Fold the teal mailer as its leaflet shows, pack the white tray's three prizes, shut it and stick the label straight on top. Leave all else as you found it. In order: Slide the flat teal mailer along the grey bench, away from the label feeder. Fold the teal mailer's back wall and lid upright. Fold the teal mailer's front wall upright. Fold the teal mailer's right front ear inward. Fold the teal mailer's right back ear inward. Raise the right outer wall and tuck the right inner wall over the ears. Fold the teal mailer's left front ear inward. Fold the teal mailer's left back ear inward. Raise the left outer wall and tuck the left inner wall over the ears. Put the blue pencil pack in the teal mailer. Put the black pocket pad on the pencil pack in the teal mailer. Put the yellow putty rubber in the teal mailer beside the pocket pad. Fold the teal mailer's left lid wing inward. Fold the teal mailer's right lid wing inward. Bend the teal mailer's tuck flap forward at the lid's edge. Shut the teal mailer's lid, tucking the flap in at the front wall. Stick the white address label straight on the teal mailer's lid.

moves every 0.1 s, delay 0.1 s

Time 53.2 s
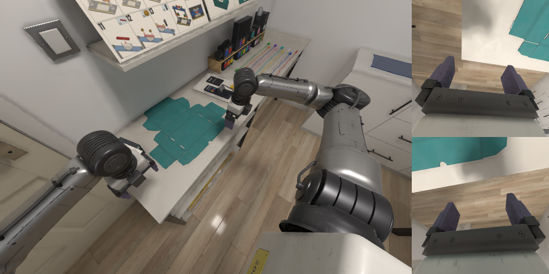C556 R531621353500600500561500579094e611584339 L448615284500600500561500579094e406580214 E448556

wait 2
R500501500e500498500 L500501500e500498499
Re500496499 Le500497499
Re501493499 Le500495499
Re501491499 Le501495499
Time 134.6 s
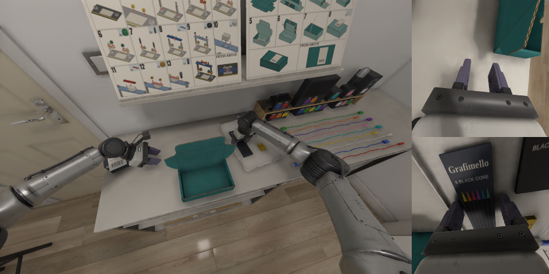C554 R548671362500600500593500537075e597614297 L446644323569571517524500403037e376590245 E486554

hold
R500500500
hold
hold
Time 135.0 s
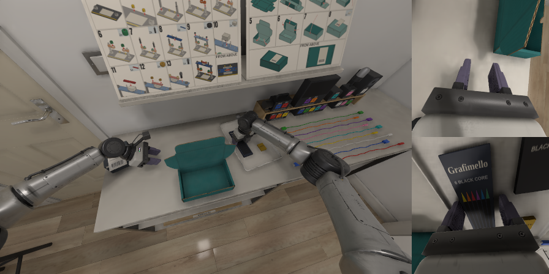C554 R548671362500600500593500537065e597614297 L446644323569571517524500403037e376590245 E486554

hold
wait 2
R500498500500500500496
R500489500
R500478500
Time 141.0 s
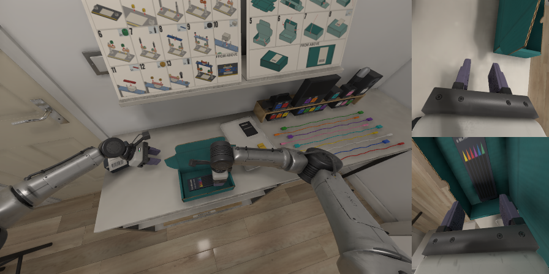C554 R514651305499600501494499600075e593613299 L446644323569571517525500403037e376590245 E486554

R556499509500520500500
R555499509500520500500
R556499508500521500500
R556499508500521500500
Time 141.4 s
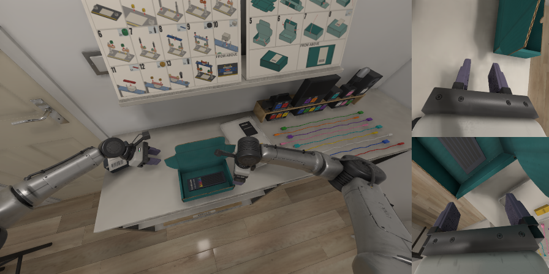C554 R537650309500600500522500597092e614610290 L446644323569571517524500403037e376590245 E486554

R556499509500520500500
R554499510500520500500
R551500512500520500500
R546500516500519499500
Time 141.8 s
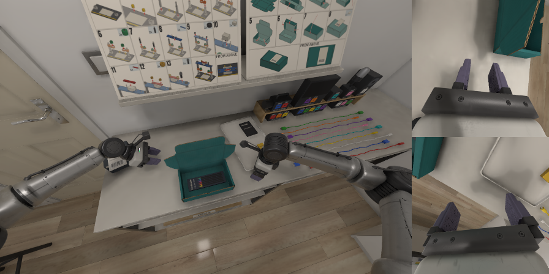C554 R560650313499600500550500587092e631603278 L446644323569571517525500403037e376590245 E486554

R535503525500517499500
R522504536500515500500
R508507546500514500500e486505516
R499508553500513500500
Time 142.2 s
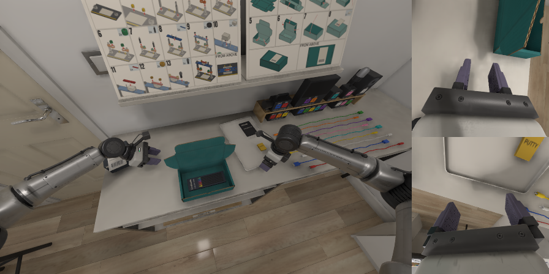C554 R572651325500600500569500572092e637599273 L446644323569571517525500403037e376590245 E486554

R495509557500512500500
R494510557500512500500
R493510557501512499500
R493510558501512499500
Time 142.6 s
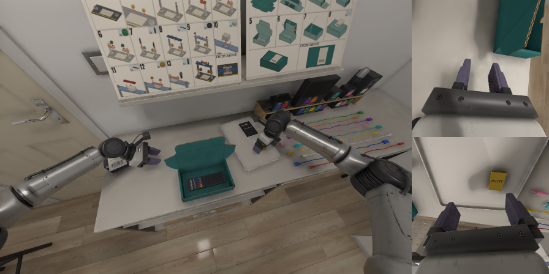C554 R571655347499600499581501559092e625604283 L446645323569571517525500403037e376590245 E486554

R493509559501512500500
R494509557501512500500
R494508552501511499500
R494507547501510499500
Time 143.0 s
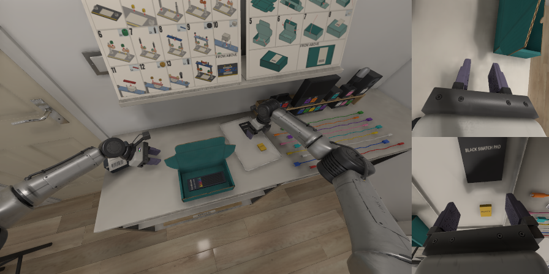C554 R569659371499600499590501544092e607607296 L446645323569571517525500403037e376590245 E486554

R495506537501508499500
R497503521
hold
hold
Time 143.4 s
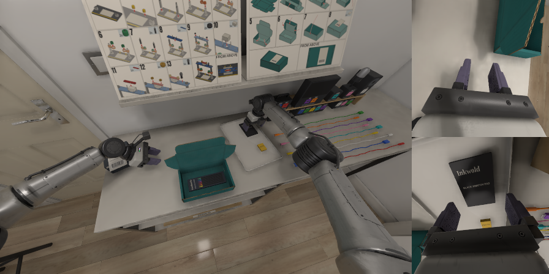C554 R567661383500600500594500535092e588604304 L446644323569571517525500403037e377590245 E486554

hold
hold
hold
R498500500
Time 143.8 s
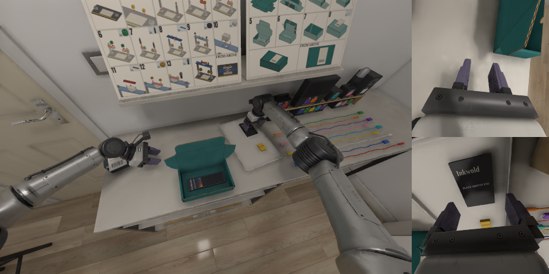C554 R567661383500600500593500536092e588604304 L446644323569571517524500403037e377590245 E486554

hold
hold
hold
R498511499500499500500
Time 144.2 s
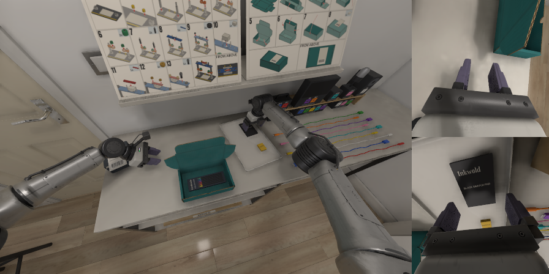C554 R567661383500600500593500536092e588604304 L446644323569571517524500403037e376590245 E486554

R497521499
R497527498500499500500
R499523499
R500514500
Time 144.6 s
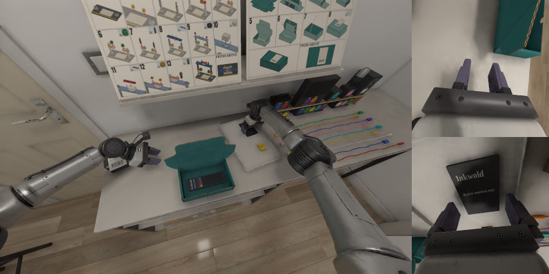C554 R566669382500600500593500537092e585607304 L446645323569571517524500403037e377590245 E486554

hold
hold
R501500500500500500477
hold
hold
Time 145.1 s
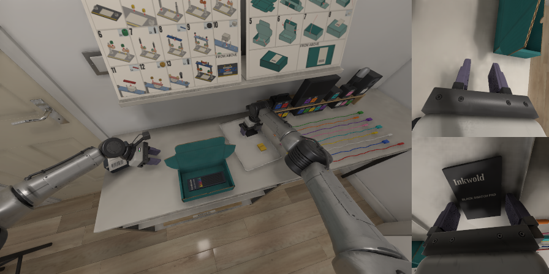C554 R566671382500600500593500537092e583608304 L446644323569571517524500403037e376590245 E486554

hold
hold
hold
hold
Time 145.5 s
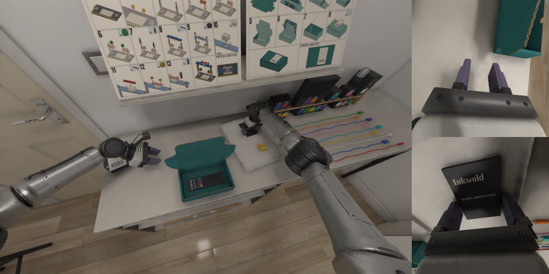C554 R566671382500600500593500537077e583608304 L446644323569571517524500403037e376590245 E486554

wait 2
R500500500500500500495
R500498500
R500489500
R500478500e513489501
R500467501
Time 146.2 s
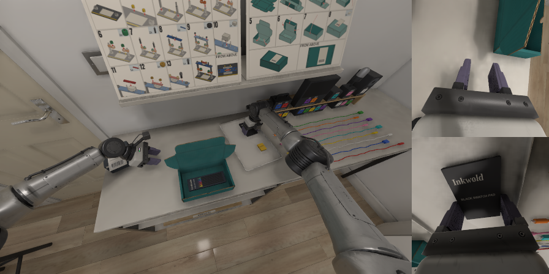C554 R566670382500600500593500537073e584608304 L446644323569571517524500403037e377590245 E486554

R500463501
R500474500
hold
hold
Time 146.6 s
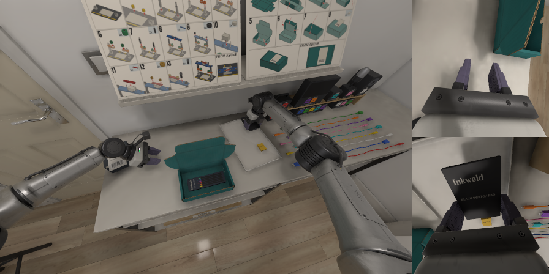C554 R566657383500600501593499537073e590602304 L446644323569571517524500403037e376590245 E486554

hold
hold
hold
hold
R501500500
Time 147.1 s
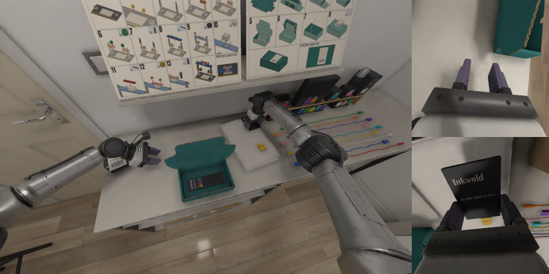C554 R566657382500600500593500537073e590602304 L446644323569571517524500403037e376590245 E486554

hold
hold
hold
R501498482500495500500
R503497464500490500500
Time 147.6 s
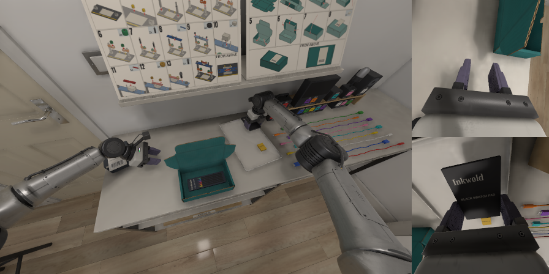C554 R566657382500600500593500537073e590602304 L446644323569571517524500403037e376590245 E486554

R507496450500487500500
R506496446499486501500
R505494445499485501500
R504495444499484500500e544494471
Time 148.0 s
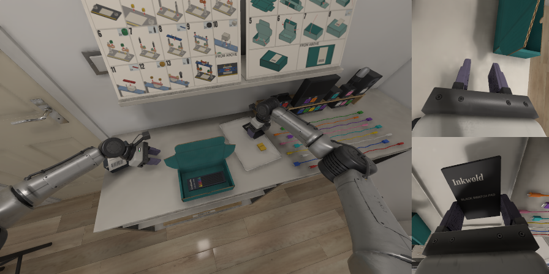C554 R568655365500600501586499552073e609605295 L446644323569571517524500403037e376590245 E486554

R505495444499485500500
R506495443499485500500
R506494444499485501500
R505494444500485500500
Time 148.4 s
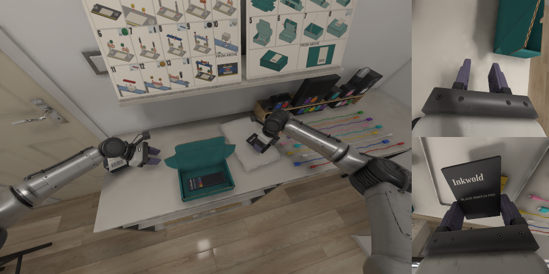C554 R570653342500600501573499569073e626603283 L446644323569571517524500403037e376590245 E486554

R504495445500485500500
R501495447499484500500
R493496454499484500500
R483496462499484500500
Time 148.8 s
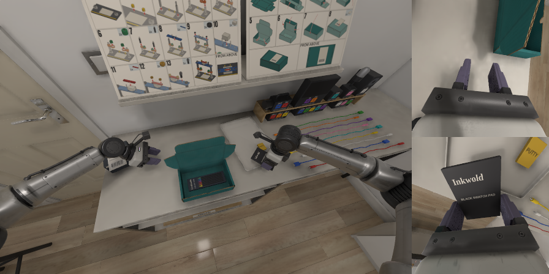C554 R572651320500600501556499583073e638598272 L446644323569571517524500403037e376590245 E486554

R469498473500484501500
R457499482500483501500
R449500489500483500500e469519530
R446500493500483500500e461519534
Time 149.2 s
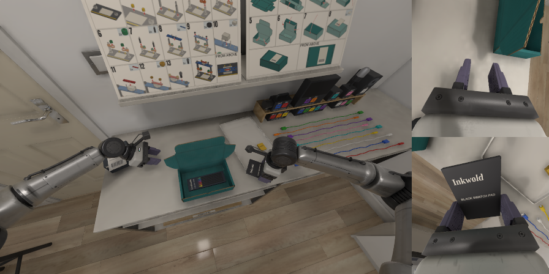C554 R561650308500600501536500593073e635601274 L446644323569571517524500403037e376590245 E486554

R445500494500483500500
R445500493500483500500
R445500492500483500500
R444500493500483501500
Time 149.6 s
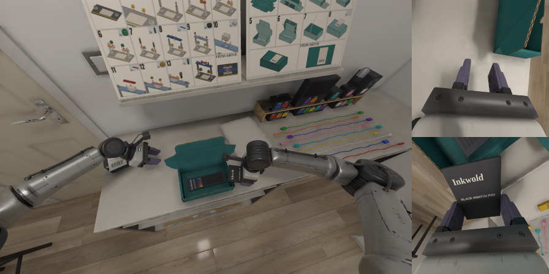C554 R539650305500600500512500599073e618609287 L446644323569571517524500403037e376590245 E486554

R445500493500483501500
R445500494500483500500
R448502496500485500500
R453505501500488500500
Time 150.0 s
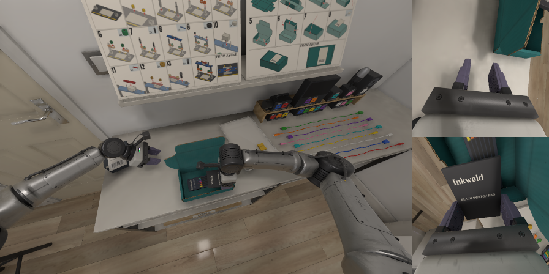C554 R516651302500600500488500599073e597614297 L446644323569571517524500403037e376590245 E486554

R464510505500492500500
R474516510
R485526509500499501500
R494535505
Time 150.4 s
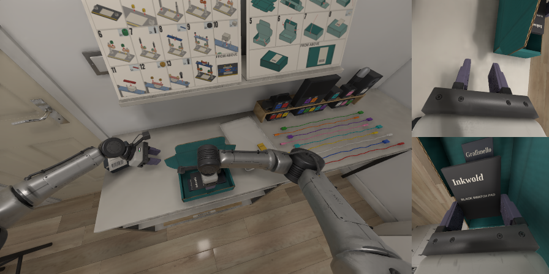C554 R500654303500600500475500597073e581617301 L446644323569571517524500403037e377590245 E486554

R499534501
R501526500
R500515500
R500506500500500500514
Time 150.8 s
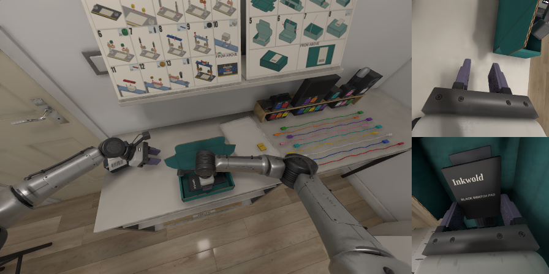C554 R498667305500600500475500597073e580622298 L446644323569571517524500403037e376590245 E486554

hold
hold
hold
hold
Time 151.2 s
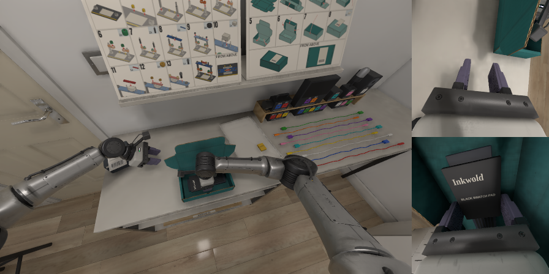C554 R498669305500600500475500597080e580623298 L446644323569571517524500403037e376590245 E486554

hold
hold
hold
R501478498
R503457496e503480510
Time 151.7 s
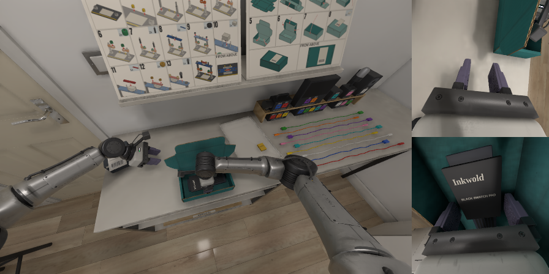C554 R498669304500600500475500597087e580623298 L446644323569571517524500403037e376590245 E486554

R511453498
R522466500500500500475
R538481503500499500500
R550492506
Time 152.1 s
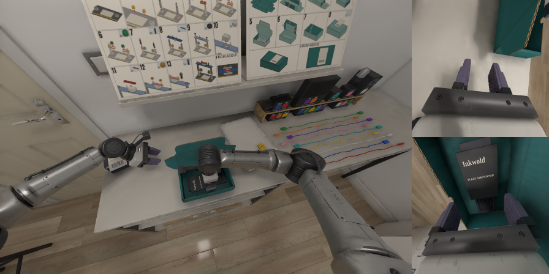C554 R503653304499600500475500597087e584616301 L446645323569571517524500403037e377590245 E486554

R556498509500498499500
R556499509500498499500
R555499509500498500500
R555500509499498500500
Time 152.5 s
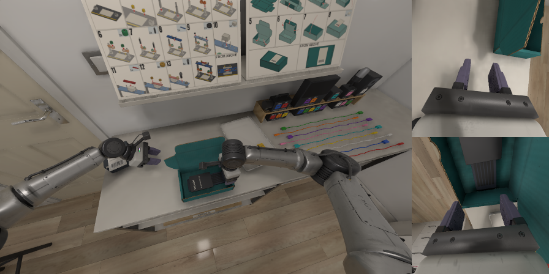C554 R524651307500600501473499596068e605611295 L446645323569571517524500403037e376590245 E486554

R555499509
R555499509500499500500
R555499509500498500500
R555499509
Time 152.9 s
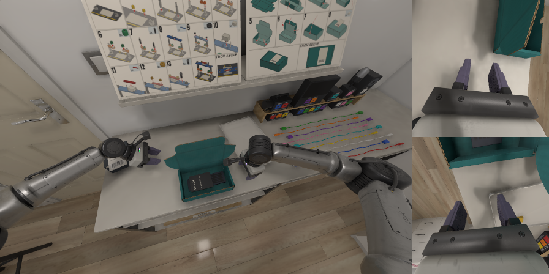C554 R547650311499600500471500596062e624604284 L446645323569571517525500403037e376590245 E486554

R553499510500498500500
R550500513
R542503520500498499500
R532506528500498499500
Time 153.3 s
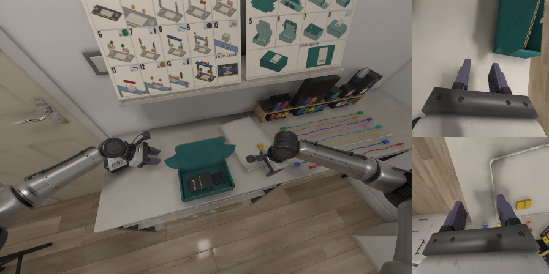C554 R568650315499600500468500595062e638596272 L446645323569571517524500403037e376590245 E486554

R519510539
R510513546501498500500e485507518
R504515551
R502515553501498500500
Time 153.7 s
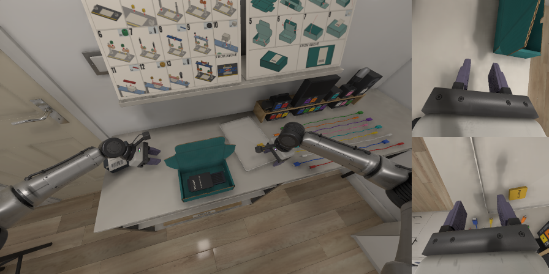C554 R578654330500600500465500594062e637596274 L446645323569571517525500403037e376590245 E486554

R500516554500498500500
R499515551
R499509533
R499504513
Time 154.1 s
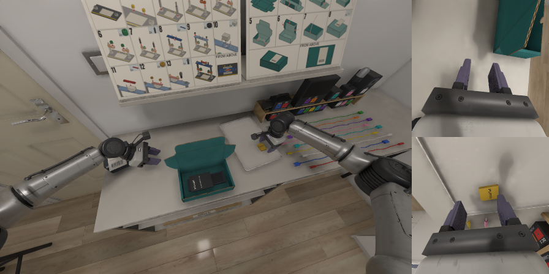C554 R579660351499600499463500593062e625602285 L446644323569571517525500403037e376590245 E486554

R500501501
hold
hold
hold
